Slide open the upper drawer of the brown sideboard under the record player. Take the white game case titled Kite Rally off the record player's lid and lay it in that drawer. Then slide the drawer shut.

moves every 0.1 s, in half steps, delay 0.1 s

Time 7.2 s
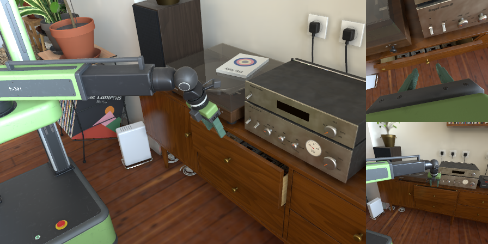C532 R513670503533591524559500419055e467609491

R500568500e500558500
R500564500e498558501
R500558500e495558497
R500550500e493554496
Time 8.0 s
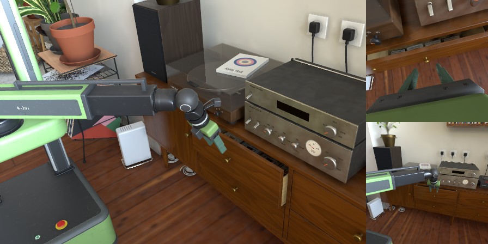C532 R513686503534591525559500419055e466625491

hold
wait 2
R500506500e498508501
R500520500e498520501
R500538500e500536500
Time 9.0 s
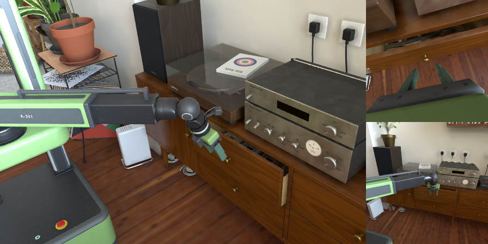C532 R513696503533591524559500419055e467635491

R499568498e501558502
R500566500e500558500
R500562500e498558499
R500552500e493556496
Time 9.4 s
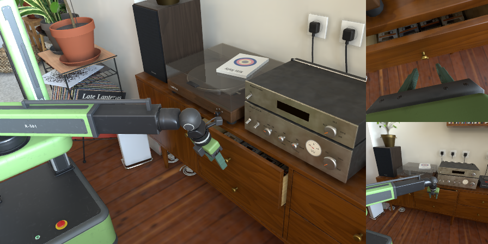C532 R513706503533591524559500419055e467645491

Re493538496
R500516500
hold
hold
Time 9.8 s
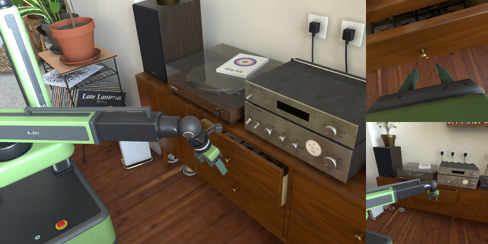C532 R513710503534591525559500419055e466649491

R513500511500500500493
R529500523500500500486
R539500531
R539500531500498500495
R532500525
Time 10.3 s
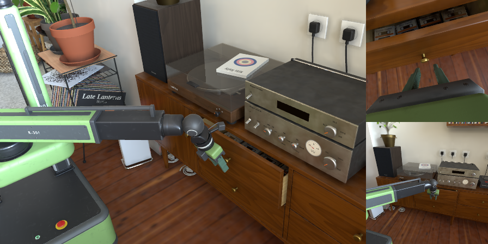C532 R518710507533591525559500419036e471649494

R526500520
R516500512
hold
hold
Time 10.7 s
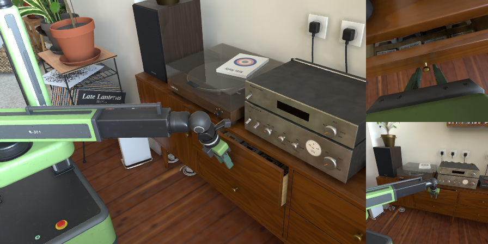C532 R522710510533591525560500420036e475649497

R500500500501500498464
hold
hold
hold
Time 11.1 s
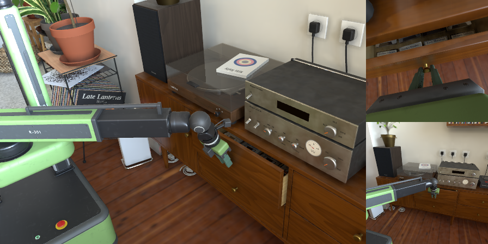C532 R522710510534591526560500420021e474650496

hold
hold
R492500492
R481500484
R468500473
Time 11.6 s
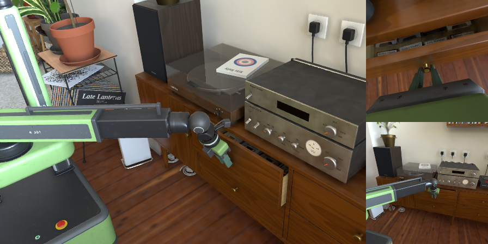C532 R521710509534590526560500420021e473650496

R455500465
R440500454
R427500443
R414500434
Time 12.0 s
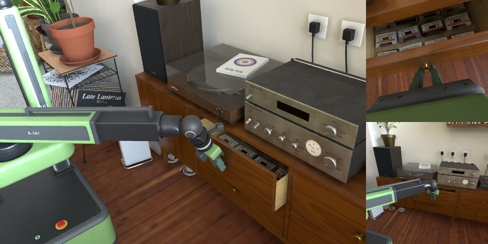C532 R512710503534590526560500420021e464650490

R406500428
R400500423
R400500423
R400500423499502502500
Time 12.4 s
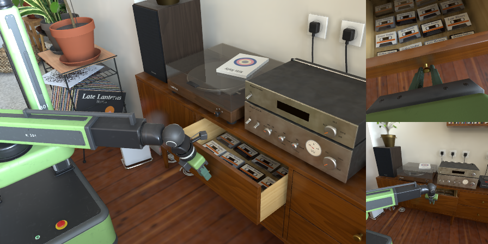C532 R496710491534590526560500420021e449650481

R400500423
R403500425
R408500430
R419500437
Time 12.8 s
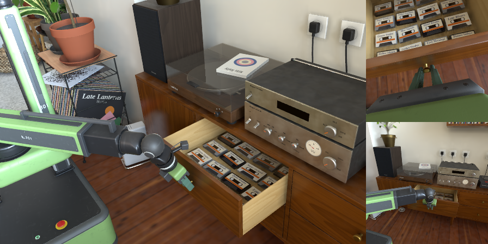C532 R480710480534591526560500420021e434650471

R431500446
R447500458
R461500469
R476500480
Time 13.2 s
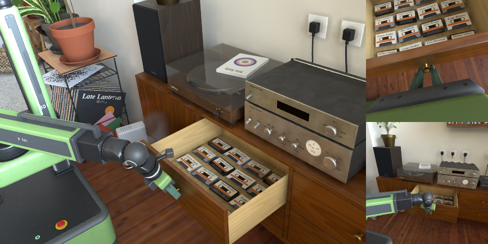C532 R471710472534591525560500420021e425650466

hold
hold
hold
hold
R500500500500500500500
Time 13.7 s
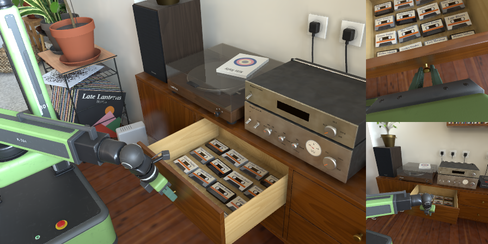C532 R469710471533591525560500420021e424650465

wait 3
R499500498500500500539
R499500496500502500500
hold
R497502497498502501500
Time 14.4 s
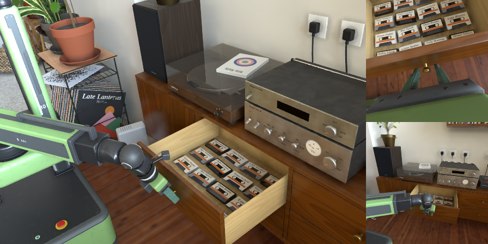C532 R469710471534591525560500420060e424650465

R492504494497500503500
R490506492495500505500
hold
R495502497
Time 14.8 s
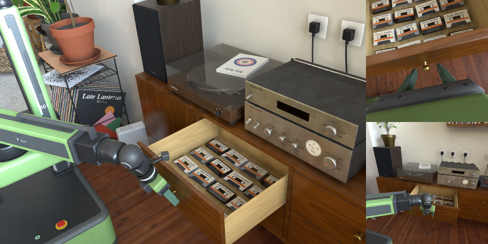C532 R468711470532592523559500420060e424650465

hold
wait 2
R500498500
R500490500e501490498
R500478500e501478498
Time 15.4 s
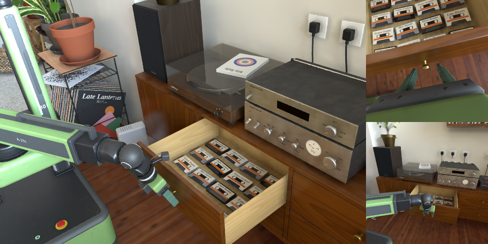C532 R467711470532592523559500420060e424649465

R500462500e501464498
R500450500e499452498
R500436500e496446495
R500430500e494442493
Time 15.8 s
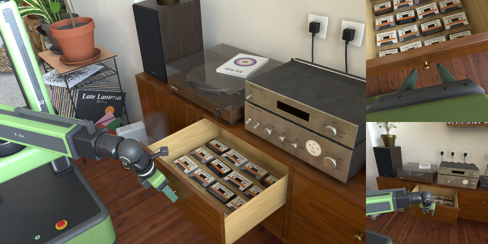C532 R467704470532592523559500420060e423642465

R500428500e494442493
R500428500e496442495
R500432500e499442496
R500432500e501442498
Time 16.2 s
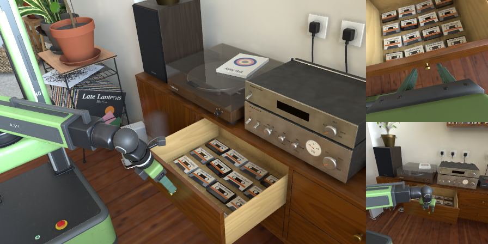C532 R467693470533591524559500420060e423632464

R500430500e501442498
R500432500e501442498
R502434499e501442498
R502432499e501442498
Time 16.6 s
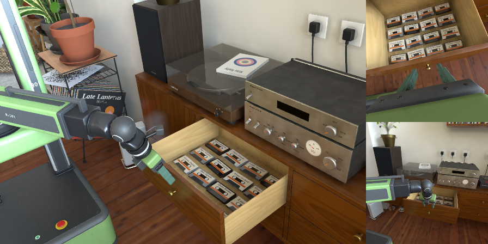C532 R467683470533591524559500420060e423622464

R500432500e499442498
R500432500e499442498
R500432500e499442498
R500434500e500442500
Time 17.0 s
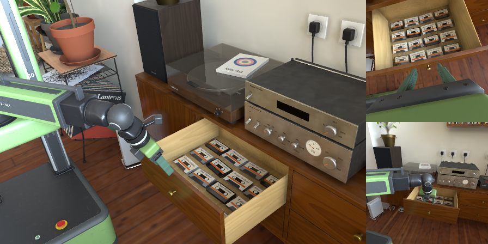C532 R467673470533591524559500420060e423612464

R500436500e502442499
R500442500e505442503
R500452500e507450502
R500468500e504466501
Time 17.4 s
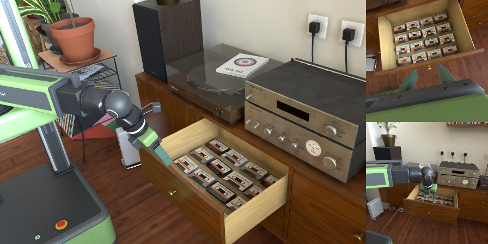C532 R467664470532592523559500420060e423602465

hold
hold
hold
R516494522503500497500
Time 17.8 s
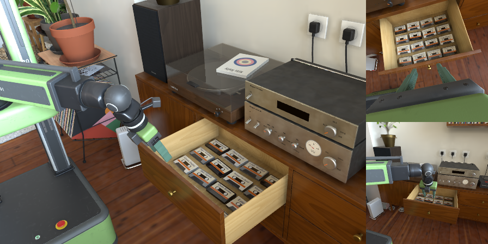C532 R467662470531592523559500420060e424600465

R533488547508498492503
R553482575510498485500
R564476592514498482500
R574472604515498479500
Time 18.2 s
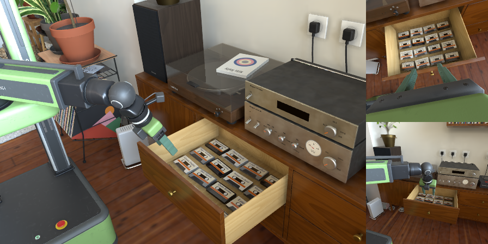C532 R475660480537589528560500420063e427600471

R578466611517498479504
R579462615518498476500
R580458617518498476500
R580456617518498476500
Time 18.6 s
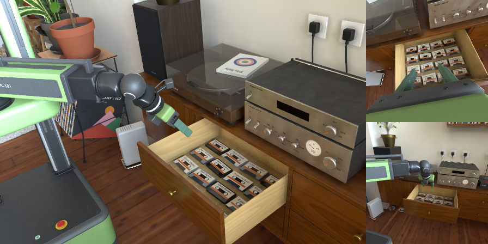C532 R486655496546582535561500421067e431600479

R581456617518500476504
R581456615517500479500
R579454615517498479500
R579454615517498479500
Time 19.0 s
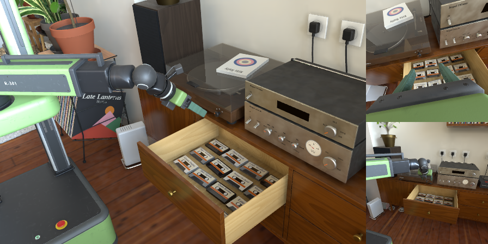C532 R501648517556571543561500421071e439600493

R579454615515498479504
R581456615516498481500
R581458615514498484500
R583464614513498486500
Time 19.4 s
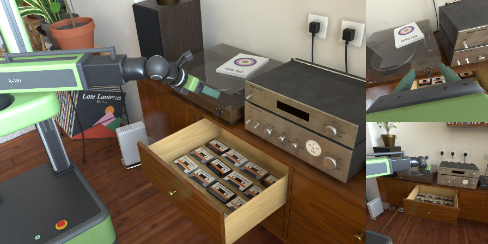C532 R514641537562561550562500422075e447600505

R583468614511496487504
R582472612509496489500
R584476612508496492500
R584480612506496492500
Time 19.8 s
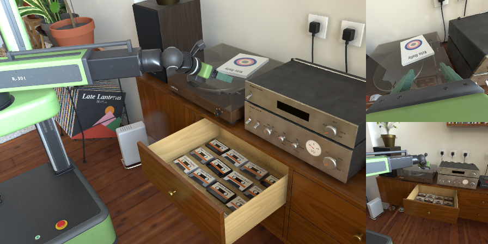C532 R528637555565554554564500423079e459600519

R587482613505496495503
R585486614505496495500
R585488614503496495500
R584494612501496498500
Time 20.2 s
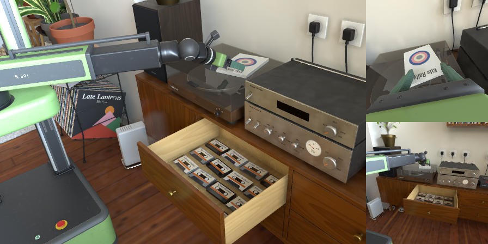C532 R540635572565551556565500424082e470600530

R586494611501496498504
R586496611500496500500
R584498612500496500500
R581500607498496501500
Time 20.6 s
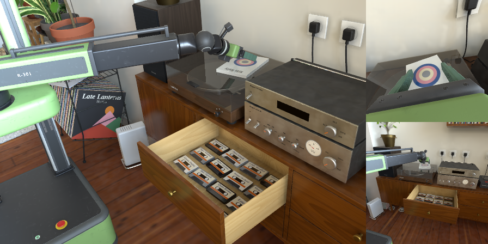C532 R556634593564551558567500426086e489600549

R577504601498496501500
R565504588498496501500
R552504571500496500503
R533502545500498500500
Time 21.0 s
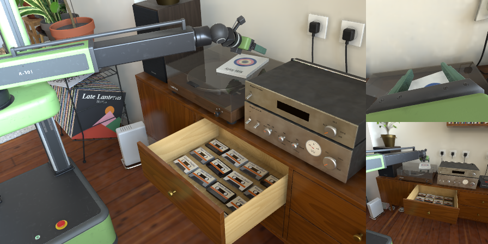C532 R567635608562552559569500428089e501600562

hold
hold
hold
hold
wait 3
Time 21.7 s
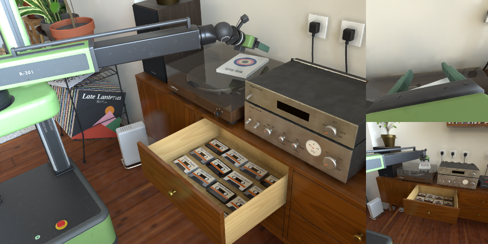C532 R569635611562551559569500428089e504601565

hold
hold
R501500498
hold
hold
R500498500
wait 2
R500514500493500506500
R499530498489500511500
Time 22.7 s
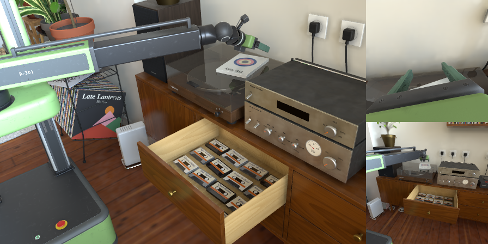C532 R569636611561552559569500428089e504600565

R497538497487500514500
R494534491487500514500
R486524485
R475512476
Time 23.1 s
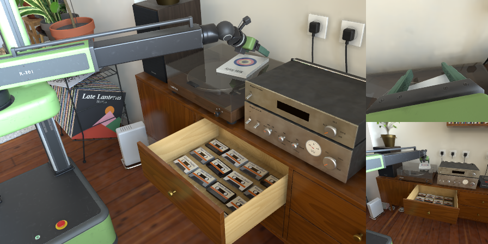C532 R568641610557561555569500428089e506600566

R463506464
R452504453
R441502442
R433502435
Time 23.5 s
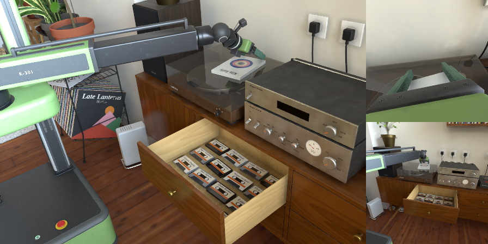C532 R561641603557561555569499428089e499600560

R425500429
R424500427
R424500427
R425502429
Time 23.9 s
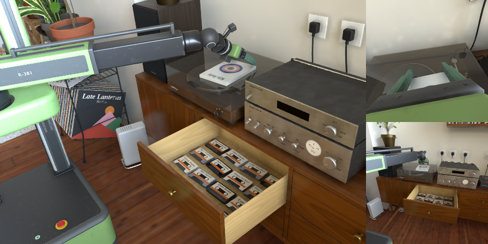C532 R549641591557561555569500428089e486600549

R432502432
R438502440
R452502453
R463502462
